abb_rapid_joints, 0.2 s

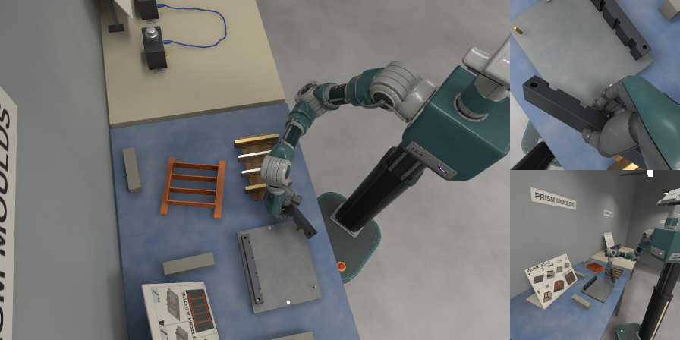R joints -8 36 -1 117 52 -94 37, 334 -201 114, -52 42 -74, 80 -6 -60, 18, tips 15 32 124, 20 66 126, 3 64 126, -12 59 122, -28 60 109. Torso joints 886. Base. Camera 783 -98 1294, -37 -22 -91, -65 76 8
MoveAbsJ [-8.1,36.1,-1.0,117.1,51.8,-94.3,36.7], vmax, fine, tool0;
g_MoveTo 17.6;
Set_thumb [15.4,32.1,123.7];
Set_index [19.5,65.6,125.8];
Set_middle [3.5,63.9,126.1];
Set_ring [-12.5,58.9,121.6];
Set_little [-27.6,60.5,109.3];
Set_torso [885.7];
Set_base [0.0,0.0,0.0];

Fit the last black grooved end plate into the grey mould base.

MoveAbsJ [-2.5,30.4,-6.2,117.0,44.9,-95.6,47.8], vmax, fine, tool0;
g_MoveTo 2.7;
Set_thumb [12.5,60.2,110.7];
Set_index [20.1,42.9,117.2];
Set_middle [4.5,49.0,119.1];
Set_ring [-12.6,55.5,120.3];
Set_little [-27.5,58.6,108.8];
